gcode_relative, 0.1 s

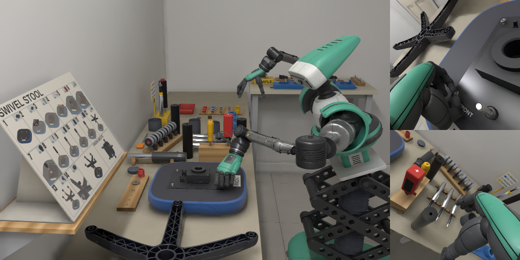R 426 -265 284, 0 0 -100, 100 0 0, 96, tips 15 -12 123, 21 106 124, 4 106 125, -13 107 122, -28 104 102. L 545 302 61, 6 2 -100, -50 -86 -5, 1, tips 18 -34 106, 19 -56 107, 6 -44 69, -10 -41 62, -21 -40 56. Base. Camera 498 1718 777, 10 -94 -32, -99 -10 -2

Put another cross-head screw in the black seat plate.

T2 G91 G1 X-0.1 Y0.0 Z-1.9 A0.0 B0.0 C0.0 S0.4
